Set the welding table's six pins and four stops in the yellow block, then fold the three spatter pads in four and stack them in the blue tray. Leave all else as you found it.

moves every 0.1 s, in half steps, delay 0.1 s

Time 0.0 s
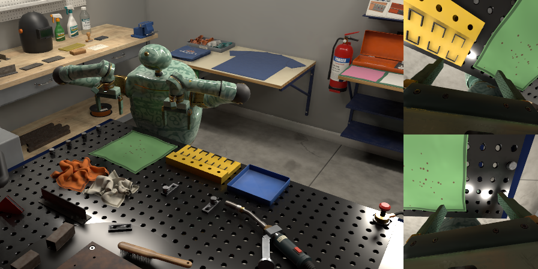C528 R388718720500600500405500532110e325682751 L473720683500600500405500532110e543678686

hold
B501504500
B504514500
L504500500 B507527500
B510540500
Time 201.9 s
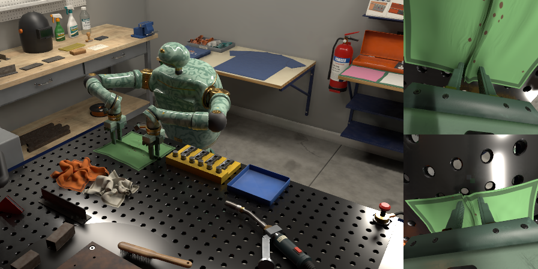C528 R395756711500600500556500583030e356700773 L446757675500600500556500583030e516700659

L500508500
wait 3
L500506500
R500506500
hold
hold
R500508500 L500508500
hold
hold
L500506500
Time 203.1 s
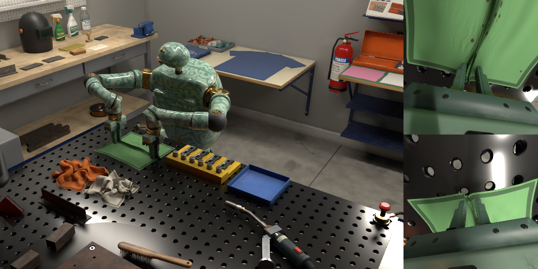C528 R395756711500600500556500583020e356700773 L446757675500600500556500583020e516700659

hold
hold
R500506500 L500508500
hold
hold
R500508500 L500506500
hold
hold
hold
L500508500
R500506500
hold
L500506500
R500508500
hold
hold
L500508500
hold
R500506500
hold
R500508500 L500506500
hold
hold
hold
L500508500
R500506500
hold
L500506500
R500508500
hold
hold
L500508500
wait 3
R500506500 L500506500
hold
R500508500500500500490 L500506500500500500490
R500508500500500500490 L500508500500500500490
R498506501500500500495 L500508500500500500494
R497508499500500500495 L500506500502500499495
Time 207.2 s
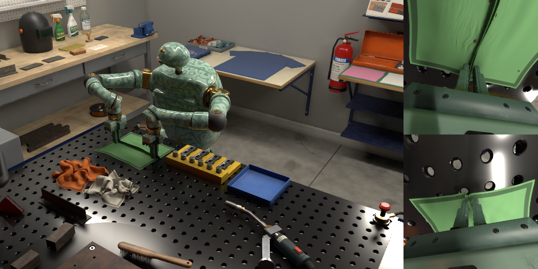C528 R395756711500600500556500583011e356700773 L446757675500600500556500583010e516700659

hold
R500508500
L501508502
R500506500 L503508501500500500500
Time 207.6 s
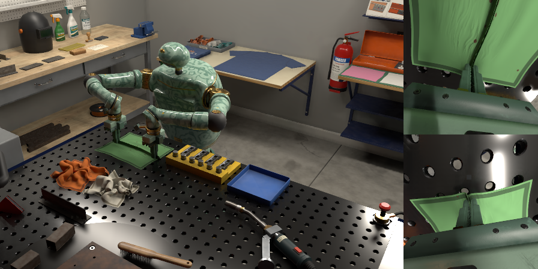C528 R395756711500600500556500583004e356700773 L446757675500600500556500583003e516700659

hold
R500508500
L500506500
hold
L500508500
R500506500
hold
R500508500
hold
L501506502
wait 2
R500506500 L500508500
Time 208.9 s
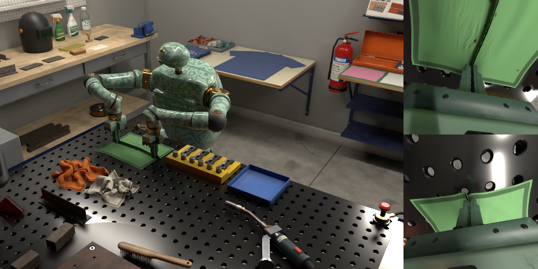C528 R395756711500600500556500583004e356700773 L446757675500600500556500583003e516700659

hold
hold
R500508500
L500506500
hold
hold
L501508502
R500506500
hold
R500508500 L500506500
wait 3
R500506500 L500508500
hold
R500508500
hold
L500506500
hold
hold
R500506500
L500508500
R500508500
hold
L500506500
hold
hold
R500506500 L500508500
hold
hold
R500508500
hold
hold
R500500500 L503498501
R500490500 L504490502
R501476502 L504476507
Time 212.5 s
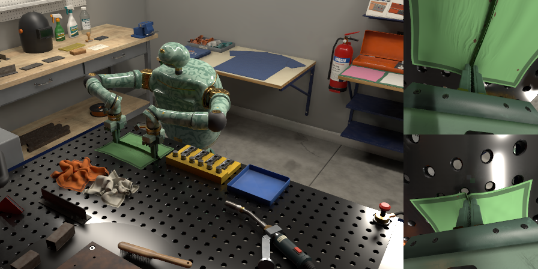C528 R395756711500600500556500583004e356700773 L446757675500600500556500583003e516700659

R503462505 L506464510
R504456507 L507456512
R504454507 L507454512
R506456510 L510454513
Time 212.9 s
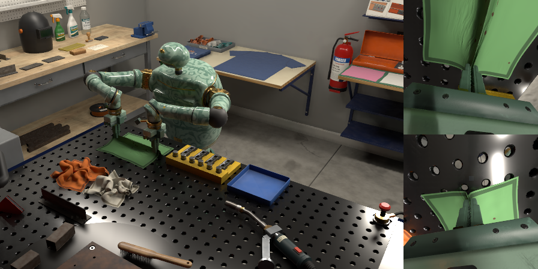C528 R396748712500600500556500583004e356696773 L447749677500600500556500583003e517695660

R509456515 L512454516
R511456519 L513456518
R511456519 L514456520
R514458520 L514458520
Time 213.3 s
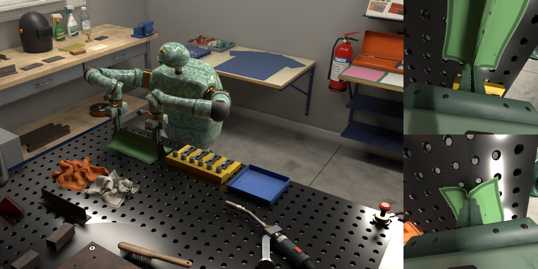C528 R397738715500600500556500583004e357690775 L450739680500600500556500583003e519688661

R514458520 L514458520
R515458521 L515458521
R514460524 L517460525
R514468524 L517466525
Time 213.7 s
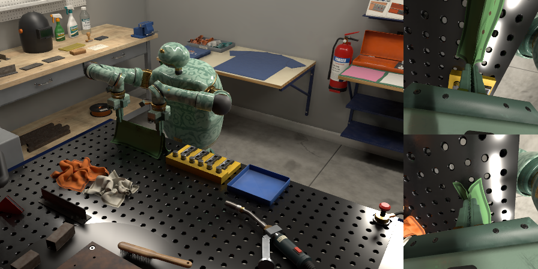C528 R401729720500600500556500583004e357685777 L453730685500600500556500583003e521682663

R516472523 L516470523
R513478518 L513478518
R508484514 L510484513
R505492509 L505492509
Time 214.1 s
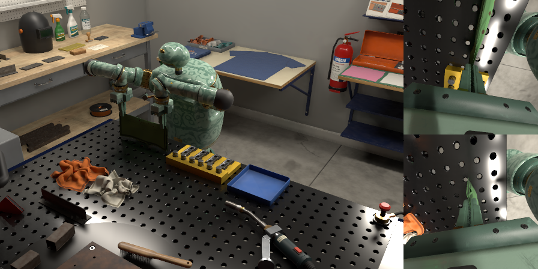C528 R403724724500600500555500583004e358682779 L456725689500600500555500583003e523677665

R502496503 L502496503
hold
hold
hold
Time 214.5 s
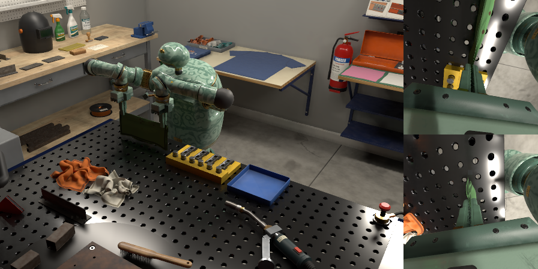C528 R404723725500600500555500583004e358681779 L456724690500600500555500583003e524676665

hold
hold
hold
hold
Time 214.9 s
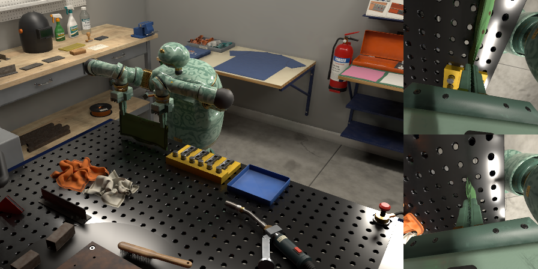C528 R404723724500600500555500583004e358681779 L456724690500600500556500583003e524676665

hold
hold
hold
hold
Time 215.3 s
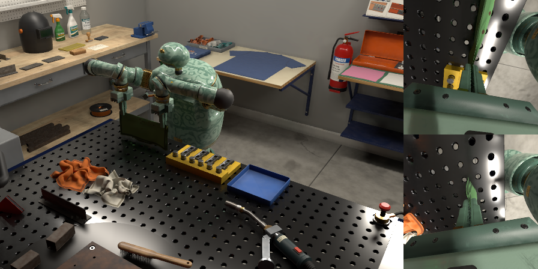C528 R404723724500600500555500583004e358681779 L456724690500600500556500583003e524676665

hold
hold
hold
hold
hold
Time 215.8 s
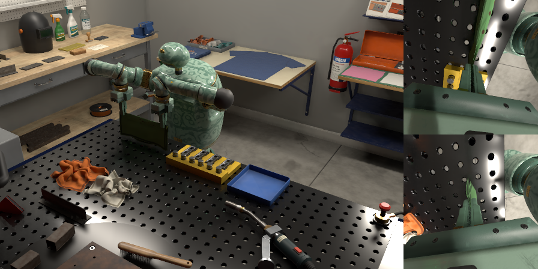C528 R404723724500600500555500583004e358681779 L456724690500600500556500583003e524676665

R499504498 L499504498
R497510495 L497510495
R495516491 L494516490500502500500
R491520489 L490518487
R488522484502502499500 L488520484502500499500
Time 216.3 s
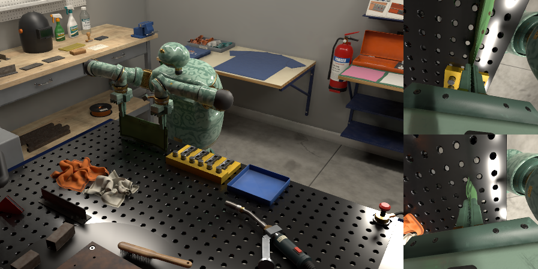C528 R403725723500600500556500583004e358682779 L455726688500600500556500583003e523678665

R487522482502502496500 L487520482503500498500
R488520479504500495500 L486522480505500497500
R486520480505500497500 L486520480505500497500
R486520480505500497500 L488520479504500495500
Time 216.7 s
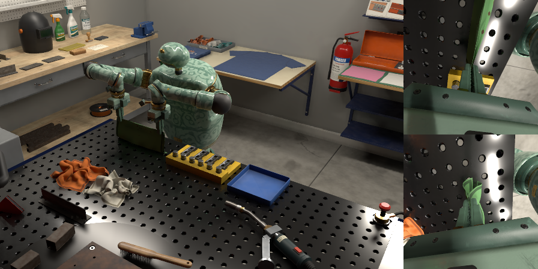C528 R400730719502600502556497583004e358685777 L452731684502600503556497583003e521681663

R485520479505500497500 L487520478504500495500
R485520479505500497500 L485520479505500497500
R488522479507500496500 L486520480507500496500
R489520481507500496500 L487520482507500496500
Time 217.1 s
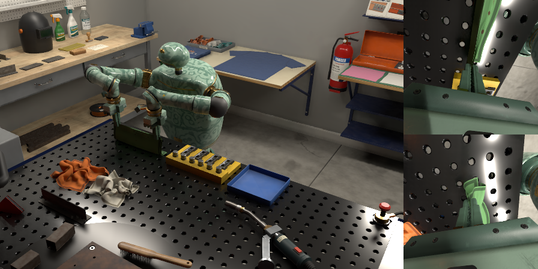C528 R397734714505600507556491582004e358687774 L449735680505600507556492582003e517685662

R486520480507500496500 L486520480507500496500
R486520480507500496500 L486520480507500496500
R487522482507500496500 L486520480507500496500
R487522482507500496500 L489522481507500496500
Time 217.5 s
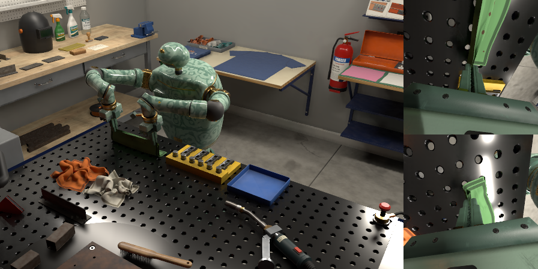C528 R394739710509599513555485582004e360689769 L446740675509599513556485582003e513689661

R486520480507500496500 L488522479507500496500
R486520480509500495500 L486520480509500495500
R489520481508500493500 L486520480508500493500
R487520482508500493500 L487520482508500493500
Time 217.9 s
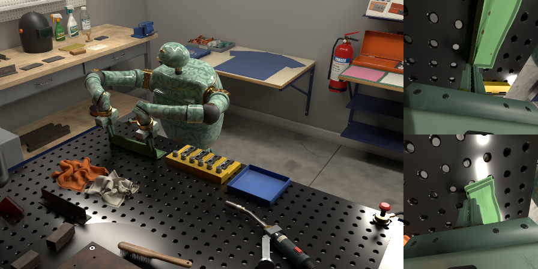C528 R391744706512597519555478581004e362692765 L443745671512597519555478581003e508692661

R486520480509500495500 L487520482509500495500
R488520479509500495500 L487520482509500495500
R487520482509500495500 L488520479509500495500
R487520482509500495500 L486518480509500495500
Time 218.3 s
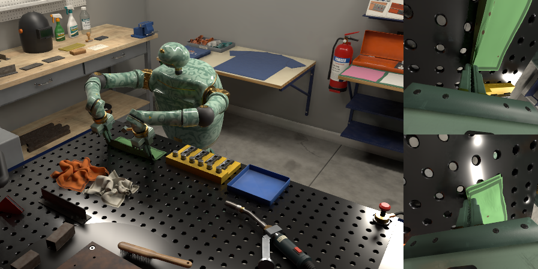C528 R388748701517595525553470579004e366694759 L440749666517595525554470579003e502696662

R486518480509500495500 L486518480508500493500
R486516480509500495500 L486516480508500493500
R488512484509500495500 L487512482509500495500
R493510488507500496500 L492508486507500496500e473520509
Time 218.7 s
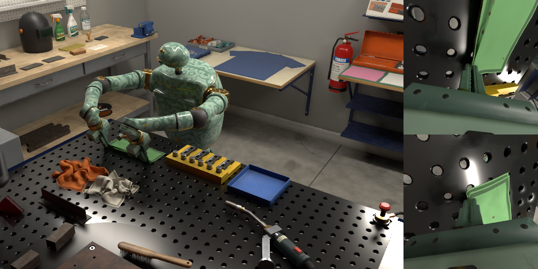C528 R385753697522592531552462577004e372697752 L437753662522592532552462576003e495699664

R495506491505500497500 L495506491503500498500e482522506
R497502495 Le492512502
L500500500
hold
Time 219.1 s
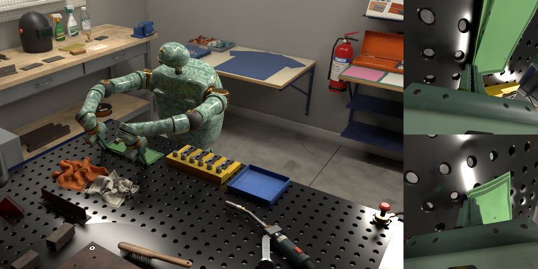C528 R384754694524590535551457575004e377699747 L436755660524591535551458575003e490703666

hold
R501498502500500500514 L500498500500500500515
R501498502
L501498502
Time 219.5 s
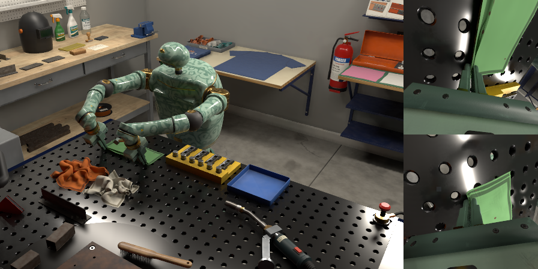C528 R384754694524591535551458575006e377699747 L436755659524591535551458575017e490703666

hold
L500498500
R497498495 L496494493e490510503
R494494490 L490488487e484516508
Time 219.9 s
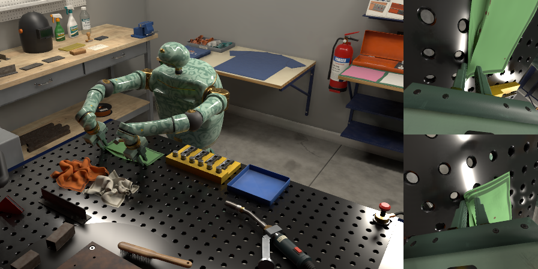C528 R384754695524590535551457575017e377698747 L436755660524591535551458575018e490702666

R489486486497500502500 L487480482497498502500e484504508
R488478484494498506500 L486468480490500506500
R488470484491500508500 L491454485483500510500
R492466486488500507500 L495448491479500515540
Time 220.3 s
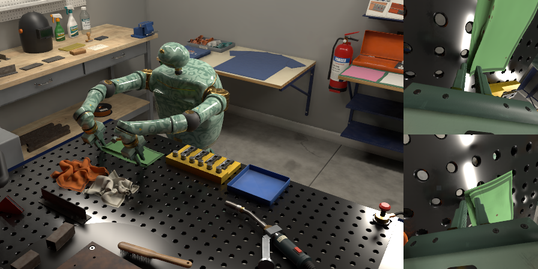C528 R381752692523592533551460576018e381698745 L433751656522592532552461576018e487703667

R495462491486500508500 L497450502478496513540
R499460498486500511532 L496458512481490511540
R498462504484500512500 L494472517487480505511
R492462507483498510500 L493482520492470502500
